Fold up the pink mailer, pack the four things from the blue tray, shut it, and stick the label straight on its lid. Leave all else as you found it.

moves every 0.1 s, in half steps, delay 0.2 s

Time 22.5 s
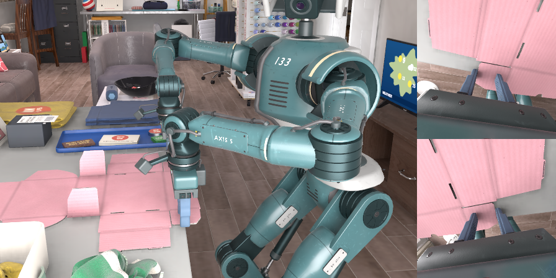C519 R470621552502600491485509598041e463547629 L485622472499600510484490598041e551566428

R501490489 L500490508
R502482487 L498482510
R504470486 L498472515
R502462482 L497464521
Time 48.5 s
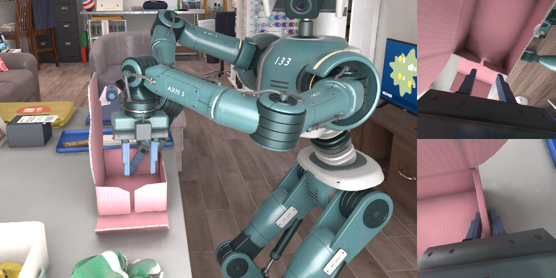C519 R443618535447584503484486598020e466531595 L462595476494600504589504545035e531556437

L500506431524420484500
L494518415524420482500
L491524409524424482500
L489524406524424482500
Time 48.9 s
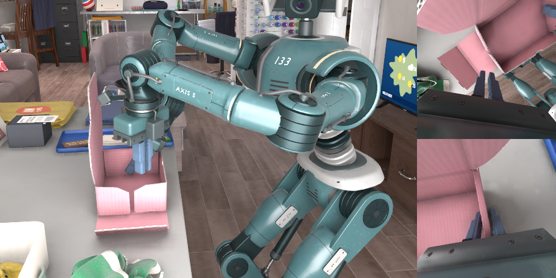C519 R443617534446584503484486598020e466531595 L464593466496599516553489584004e536556434

L491532406525436483500
L497542409523454490500
L503542425517474495500
L503534446513490499500
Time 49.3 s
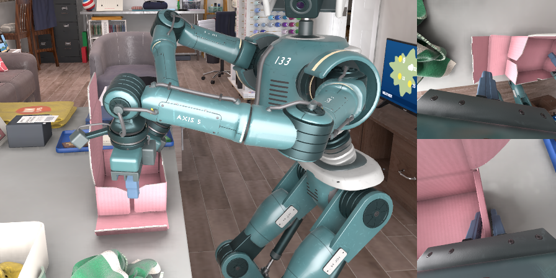C519 R443617534445584503484486598020e466531595 L462598446496595532498467595000e538560433

L502522472507500502500
L501512489
L497504497500500500500
hold
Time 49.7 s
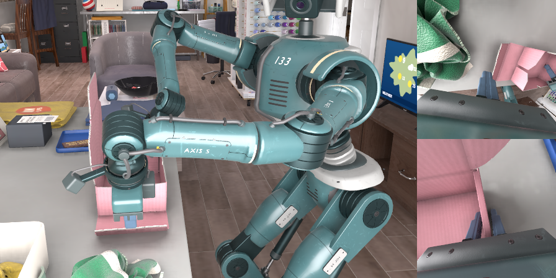C519 R443617534445584503484486598020e466531595 L463605434493591542486458590000e538563433

hold
L498522504e506500498
L498548513500498500500
L496560522
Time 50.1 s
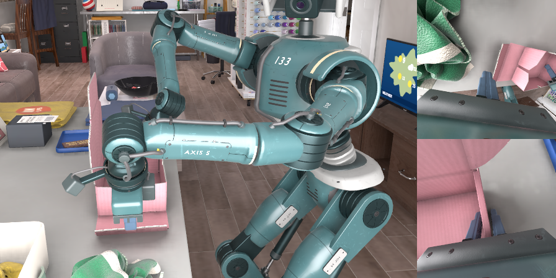C519 R443617534445584503484486598020e466531595 L463606434493591542486458590000e538563433

L494558532
L490542546
L488522559
L488510562
